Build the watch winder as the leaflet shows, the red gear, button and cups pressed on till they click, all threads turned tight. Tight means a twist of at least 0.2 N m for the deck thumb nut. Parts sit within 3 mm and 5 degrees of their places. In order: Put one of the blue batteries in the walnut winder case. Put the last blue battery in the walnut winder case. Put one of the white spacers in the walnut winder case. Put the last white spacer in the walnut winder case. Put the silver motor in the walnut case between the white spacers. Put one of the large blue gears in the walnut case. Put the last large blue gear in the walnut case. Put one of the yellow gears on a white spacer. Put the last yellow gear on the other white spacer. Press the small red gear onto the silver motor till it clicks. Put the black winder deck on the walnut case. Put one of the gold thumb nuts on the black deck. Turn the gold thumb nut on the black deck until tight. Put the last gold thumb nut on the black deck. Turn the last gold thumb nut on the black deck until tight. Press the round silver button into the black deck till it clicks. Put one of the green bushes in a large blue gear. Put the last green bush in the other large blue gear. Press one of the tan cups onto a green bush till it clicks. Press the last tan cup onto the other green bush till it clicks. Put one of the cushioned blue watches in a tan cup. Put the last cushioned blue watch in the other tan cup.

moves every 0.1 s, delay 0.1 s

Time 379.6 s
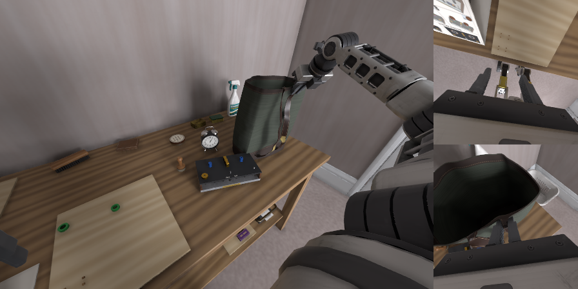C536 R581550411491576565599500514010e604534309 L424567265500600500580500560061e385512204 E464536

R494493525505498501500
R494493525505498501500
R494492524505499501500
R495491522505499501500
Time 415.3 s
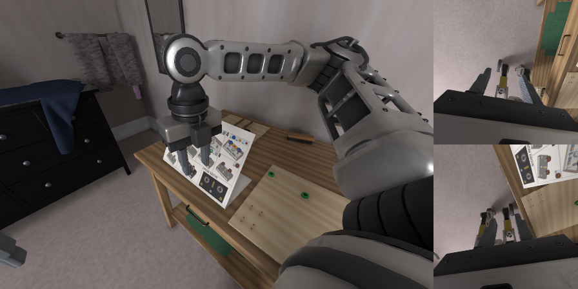C536 R490563314501600500580500560039e559515334 L424567265500600500580500560061e385512204 E464536

B500500561
B500500557
B500500552
B500500546
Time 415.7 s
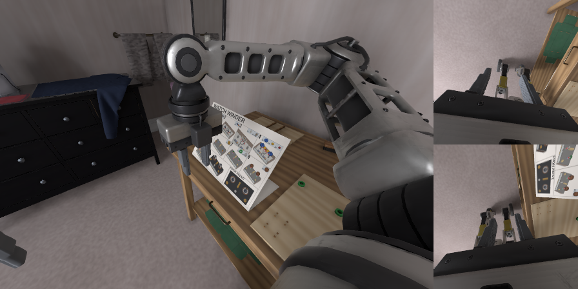C536 R491563314501600500580500560039e559515334 L424567265500600500580500560061e385512204 E464536

B500500540
B500500535
B500500529
B500500523
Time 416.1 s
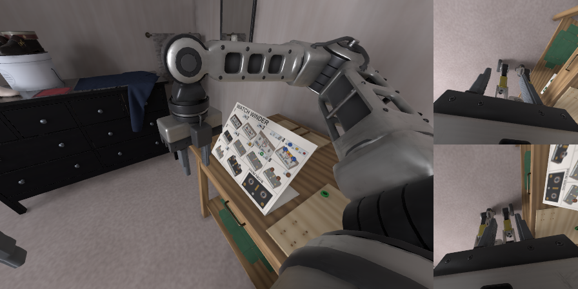C536 R491563314501600500580500560039e559515334 L424567265500600500580500560061e385512204 E464536

R501500501 L501500501 B500500516
B500500510
hold
B503500500
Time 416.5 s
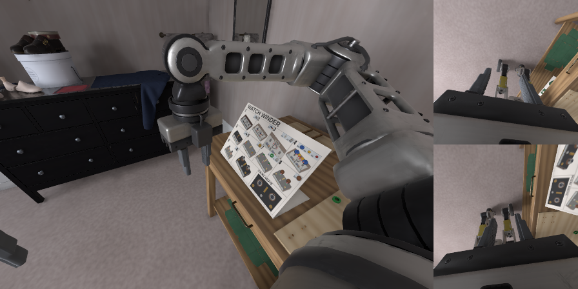C536 R491563314500600500580500560039e560515334 L424567265500600500580500560061e385512205 E464536

B508500499
B514500500
B519500500
R500500500 B525500500
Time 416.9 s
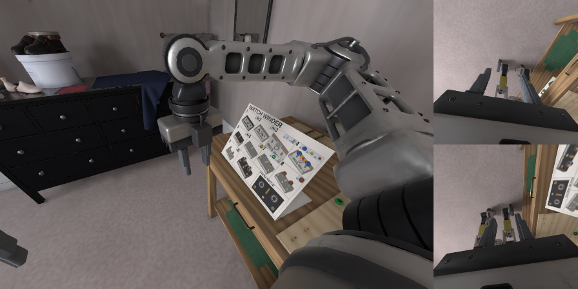C536 R491563314500600500580500560039e559515334 L424567265500600500580500560061e385512205 E464536

B530500500
B535500500
B539500500
B544500500
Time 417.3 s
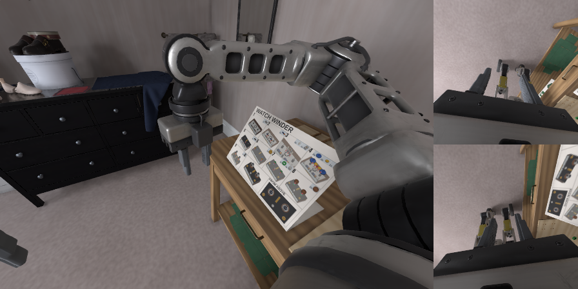C536 R491563314500600500580500560039e560515334 L424567265500600500580500560061e385512205 E464536

B548500500
B553500500
B556500500
B560500500
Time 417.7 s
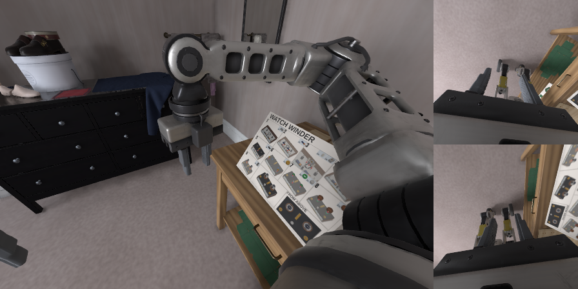C536 R491563314500600500580500560039e560515334 L424567265500600500580500560061e385512205 E464536

B563500500
B566500500
B568500500
B570500500
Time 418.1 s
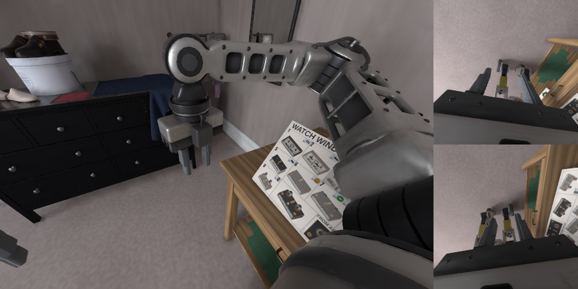C536 R491563314500600500580500560039e560515334 L424567265500600500580500560061e385512205 E464536

B572500500
B573500500
B574500500
B575500500
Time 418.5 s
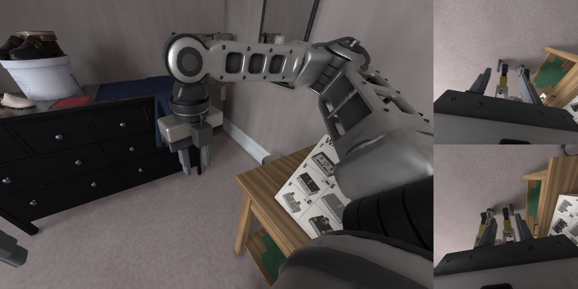C536 R491563314500600500580500560039e560515334 L424567265500600500580500560061e385512205 E464536

B576500500
B575500500
B574500500
B573500500
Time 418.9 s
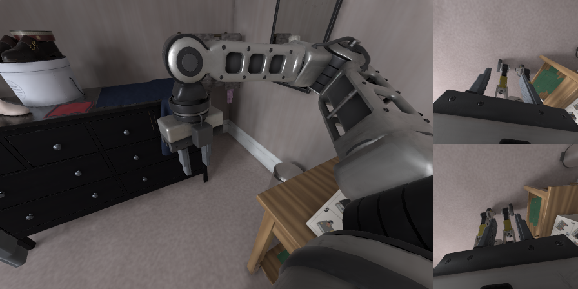C536 R491563314500600500580500560039e560515334 L424567265500600500580500560061e385512204 E464536

B572500500
B570500499
B567500499
B564500500
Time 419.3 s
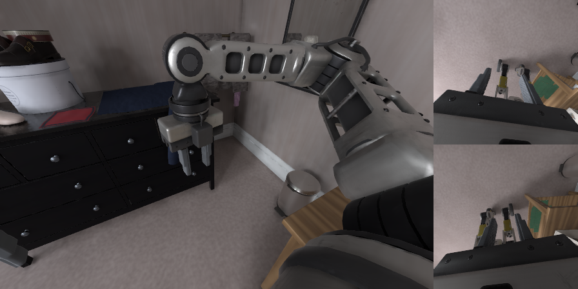C536 R491563314500600500580500560039e560515334 L424567265500600500580500560061e385512204 E464536

B562500500
B559500500
B555500500
B551500500
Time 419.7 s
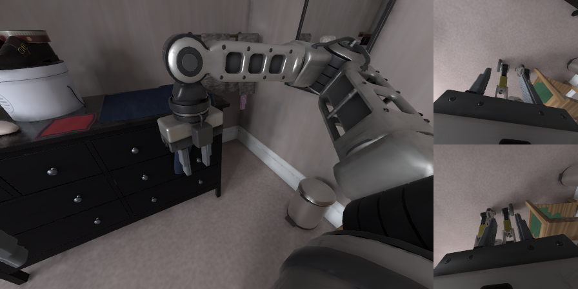C536 R491563314500600500580500560039e560515334 L424567265500600500580500560061e385512204 E464536

B547500500
B543500500
B538500500
B533500500
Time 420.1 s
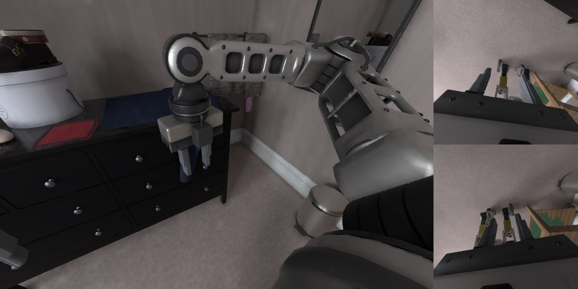C536 R491563314500600500580500560039e560515334 L424567265500600500580500560061e385512204 E464536

B528500500
B523500500
B517500500
B512500500
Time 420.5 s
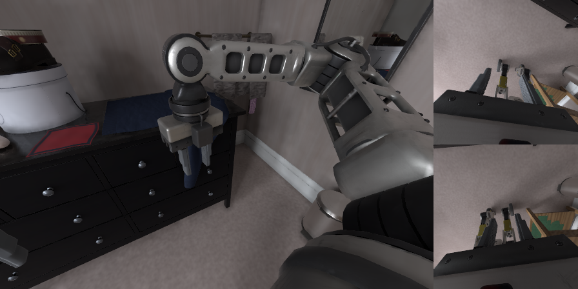C536 R491563314500600500580500560039e560515334 L424567265500600500580500560061e385512204 E464536

B507500500
B503500499
B502500496
B505500490
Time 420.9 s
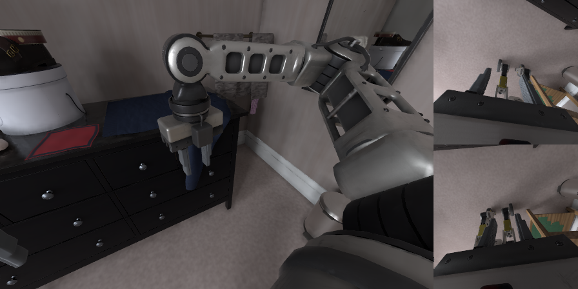C536 R491563314500600500580500560039e560515334 L424567265500600500580500560061e385512204 E464536

B509500484
B512500479
R500500501500501500500 L500500501 B515500474
B518499468
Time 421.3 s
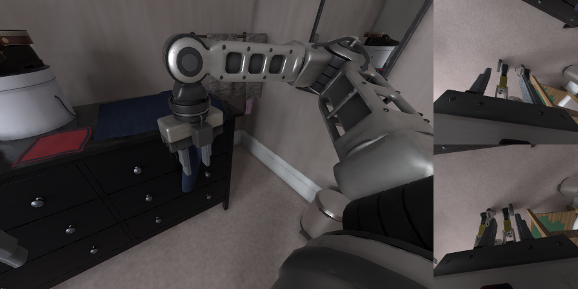C536 R491563314500600500580500560039e560515334 L424567265500600500580500560061e385512205 E464536

B520499463
B523499458
B526499453
R500501500 B529499448
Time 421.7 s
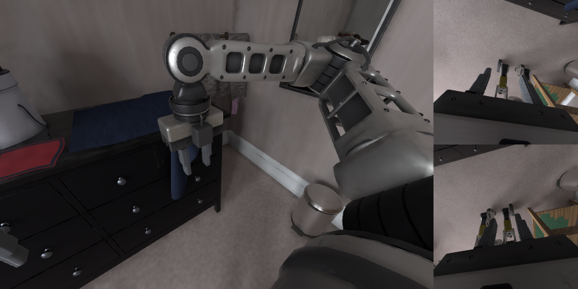C536 R491563314500600500581500559039e560515334 L424567265500600500580500560061e385512205 E464536

B531498444
R501500500 B533498440
L501500501 B535498436
B537498432
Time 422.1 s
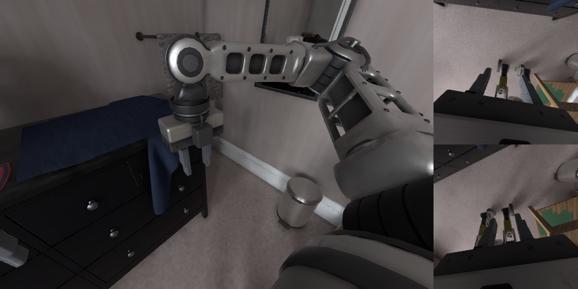C536 R491563314500600500581500559039e560515334 L424567266500600500580500560061e385512205 E464536

B539497429
B540497426
B542497423
B544497421
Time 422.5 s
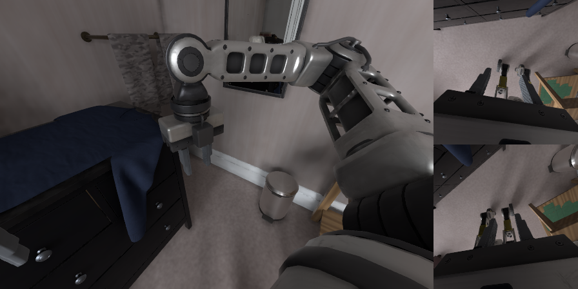C536 R491563314500600500581500559039e560515334 L425567266500600500580500560061e385512205 E464536

B545497419
B545497417
B546496415
R501500500 B547496414
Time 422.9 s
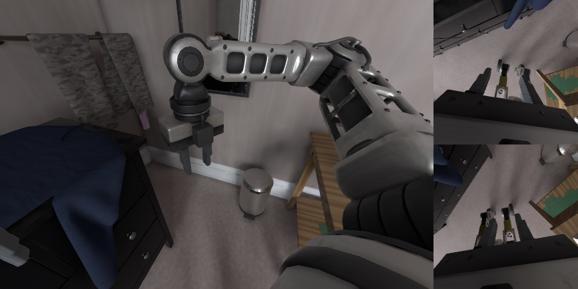C536 R491563314500600500581500559039e560515334 L425567266500600500580500560061e386512205 E464536

B548496413
B548496413
B547496413
B547496414
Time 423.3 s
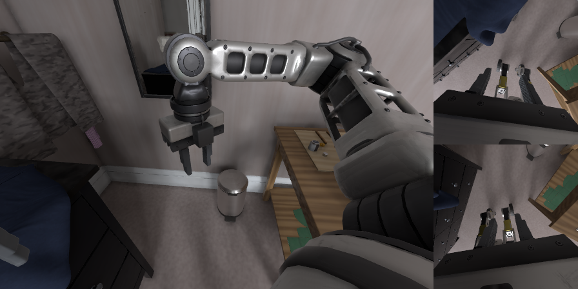C536 R491563314500600500581500559039e560515334 L425567266500600500580500560061e386512205 E464536

B547497415
B546497416
B545496417
B545496418
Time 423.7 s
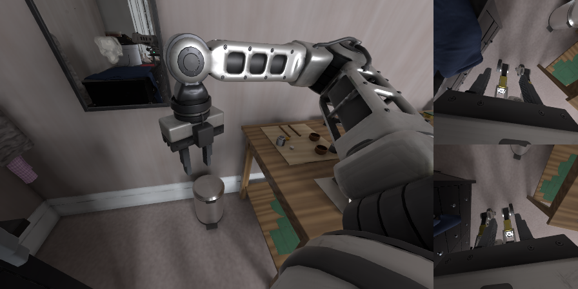C536 R491563314500600500581500559039e560515334 L425567266500600500580500560061e386512205 E464536

B544497421
B542497423
B540497426
B539498429
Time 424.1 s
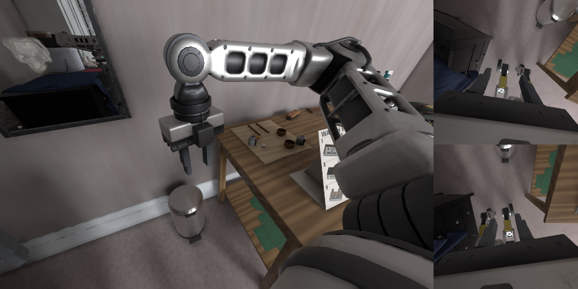C536 R491563314500600500581500559039e561515334 L425567266500600500580500560061e386512205 E464536

B537498433
B535498437
R500500500 B533498440
B530498444
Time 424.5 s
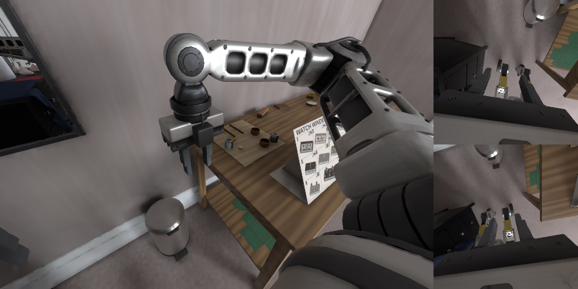C536 R491563314500600500581500559039e560515334 L425567266500600500580500560061e386512205 E464536

B528499449
B525499454
B523499459
B520499463
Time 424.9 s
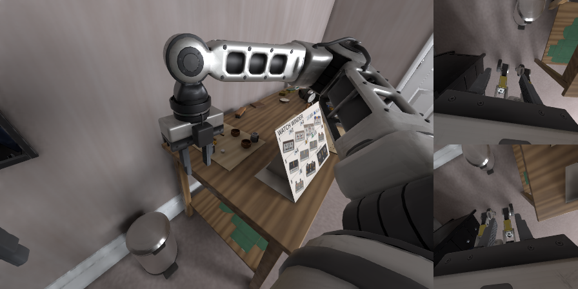C536 R491563314500600500581500559039e560515334 L425567266500600500580500560061e385512205 E464536

L500500499 B517500468
B514500474
R499500499 B511500480
B509500485
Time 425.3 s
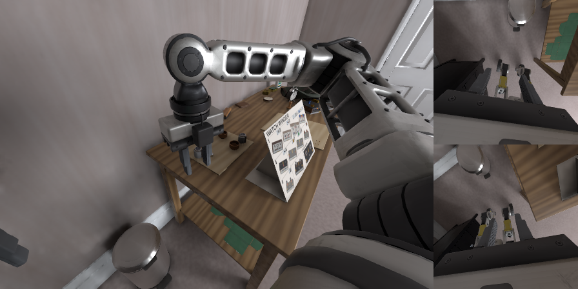C536 R491563314500600500581500559039e560515334 L425567265500600500580500560061e385512205 E464536

B506500490
hold
hold
hold
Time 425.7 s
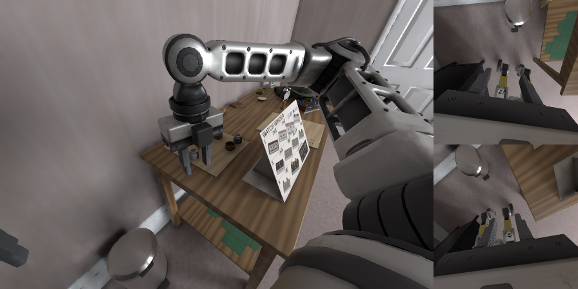C536 R491564314500600500581500559039e560515333 L425567265500600500580500560061e385512205 E464536

hold
L499500500
hold
hold
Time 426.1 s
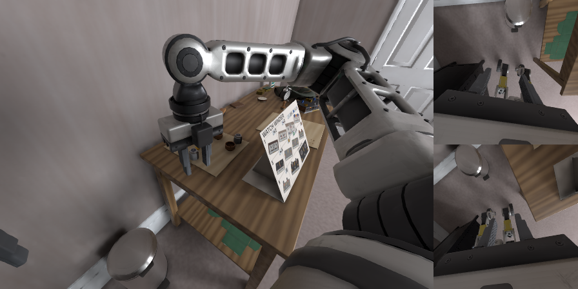C536 R491564314500600500581500559039e560515334 L424567265500600500580500560061e385512205 E464536

hold
B504500497
B515500487
B531499474
L499501503 B544499463
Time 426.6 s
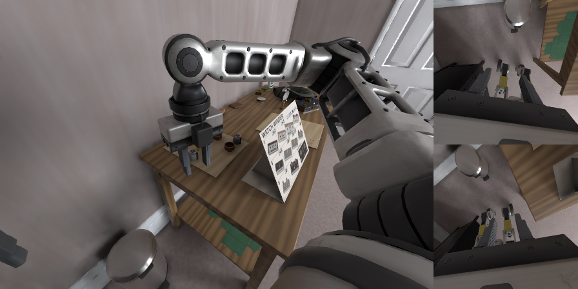C536 R491563314500600500581500559039e559516335 L424567266500600500580500560061e385513205 E464536

B548498460
B543499464
B530499474
B514500489
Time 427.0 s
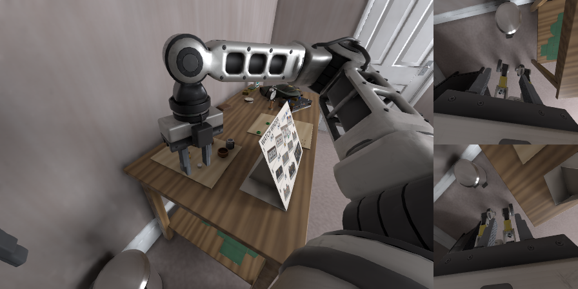C537 R491564314500600500581500559039e560515333 L424567265500600500580500560061e386512204 E464536

B511500506
B522500521
B538501532
L497502503 B547502538
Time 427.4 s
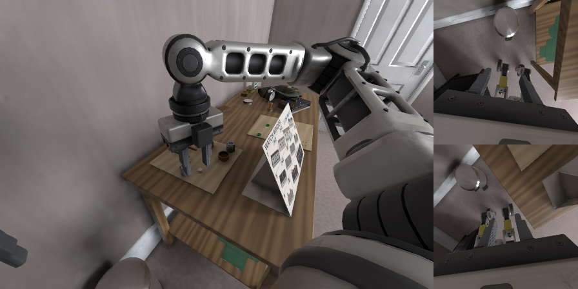C536 R491563314500600500581500559039e559516335 L424567266500600500580500560061e384513206 E464536

R498501501 B547502537
B537501530
B521500518
R502499499
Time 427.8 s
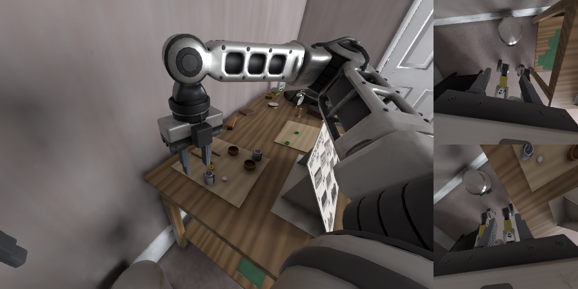C536 R491564314501600500581500559039e560515333 L424567265501600500580500559061e386512204 E464536

hold
hold
hold
hold
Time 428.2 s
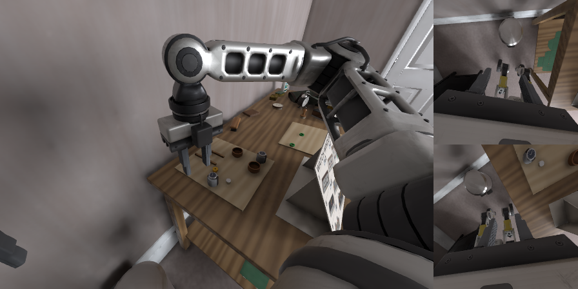C536 R491563314500600500581500559039e559515334 L424567265500600500580500560061e385512205 E464536

hold
hold
R501504506500501500500
R502510513500502500500
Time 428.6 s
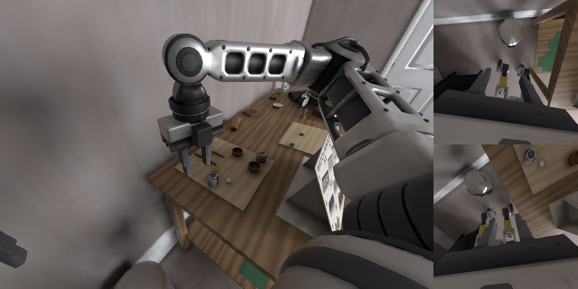C536 R491563314500600500581500559039e560515334 L424567265500600500580500560061e385512204 E464536

R504518524500505500500
R505525533500507500500
R506529538500507500500
R506530540500507500500
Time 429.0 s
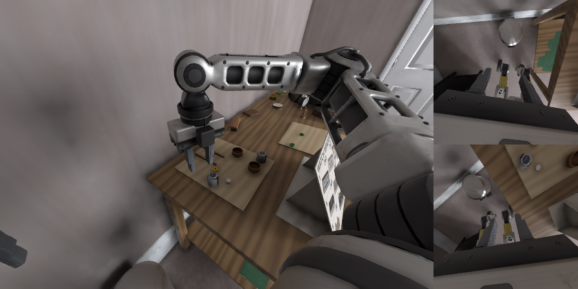C536 R492571323500600500585500553039e563520334 L424567265500600500580500560061e385512204 E464536

R506531541501508500500
R506531541501508500500
R506531541501508500500
R506531541500508501503e499508501
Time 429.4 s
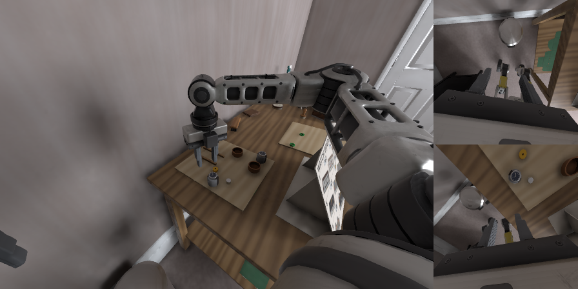C536 R495584341501600500590500544039e566527334 L424567265500600500580500560061e385512204 E464536

R506531540500507501500e495507502
R505529540501507500500e492512503
R505530540501508500500e490512503
R506531541501508500500e487512504
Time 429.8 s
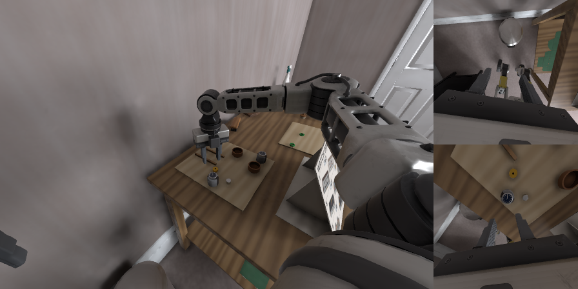C536 R497597358500600499594500533042e565531335 L424567265500600500580500560061e385512204 E464536

R506531540501508500500
R505532537501508500500
R503536529500506501500
R502538520500503501500
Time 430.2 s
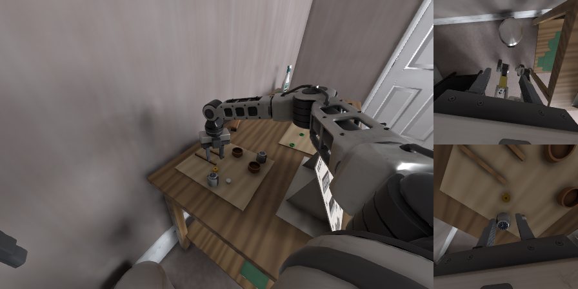C536 R500611375501600500598499521042e558537337 L424567265500600500580500560061e385512204 E464536

R500529510
R499516503
R499508500
R499505500
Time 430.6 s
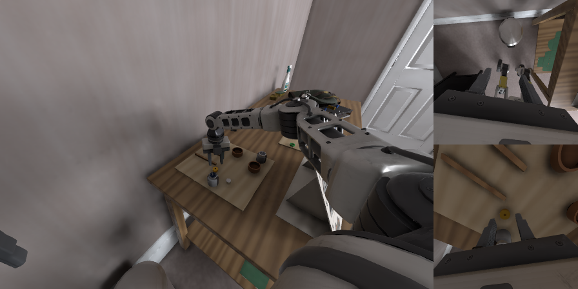C536 R501623381500600500598500519042e552544337 L424567265500600500580500560061e385512204 E464536

R499503500
R500502500
hold
hold
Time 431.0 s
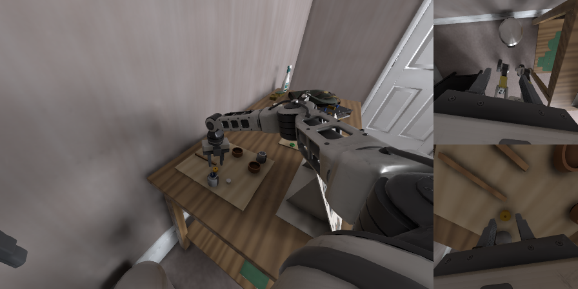C536 R501625381500600500598500519042e552545337 L424567265500600500580500560061e385512204 E464536

hold
hold
hold
R500499499
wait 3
R500506499500501500500
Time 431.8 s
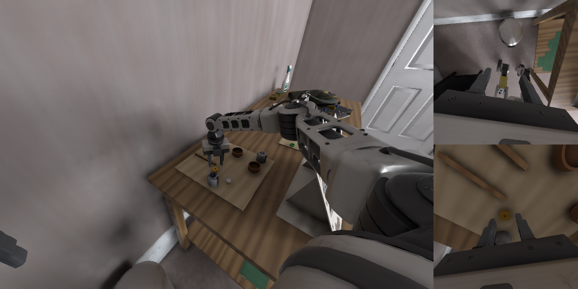C536 R501625381500600500598500519042e552545337 L424567265500600500580500560061e385512204 E464536

R499512499
R499515499
R499514500
R500512500
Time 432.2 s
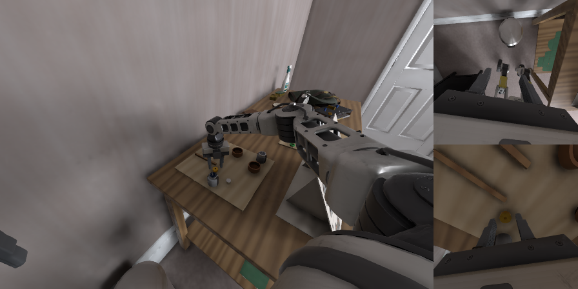C536 R501629380500600500598500518042e551547336 L424567265500600500580500560061e385512204 E464536

R500511499
R500507500
hold
hold
